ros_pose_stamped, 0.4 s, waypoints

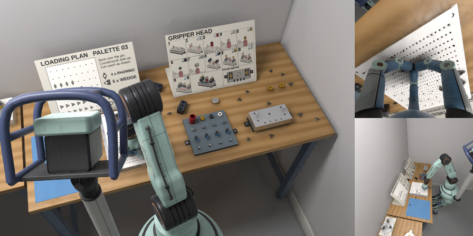R 345 63 36, 1 0 -100, 88 47 1, 7, tips 0 -12 132, 10 6 132, -10 5 132. Base. Camera -429 115 1409, 53 -17 -83, -31 -95 -1
pose: {position: {x: 0.3454, y: 0.0633, z: 0.0357}, orientation: {x: 0.515, y: 0.857, z: 0.002, w: 0.002}}
gripper: {position: 0.0071}
thumb: {thumb_x: 0.0000, thumb_y: -0.0123, thumb_z: 0.1321}
index: {index_x: 0.0097, index_y: 0.0057, index_z: 0.1321}
middle: {middle_x: -0.0096, middle_y: 0.0054, middle_z: 0.1321}
base: {forward: 0.0000, left: 0.0000, turn_left: 0.000}

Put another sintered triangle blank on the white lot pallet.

pose: {position: {x: 0.3471, y: 0.0615, z: 0.0313}, orientation: {x: 0.514, y: 0.858, z: 0.001, w: 0.004}}
gripper: {position: 0.0000}
thumb: {thumb_x: 0.0000, thumb_y: -0.0084, thumb_z: 0.1297}
index: {index_x: 0.0047, index_y: 0.0027, index_z: 0.1281}
middle: {middle_x: -0.0048, middle_y: 0.0025, middle_z: 0.1290}
base: {forward: -0.0002, left: -0.0003, turn_left: 0.000}
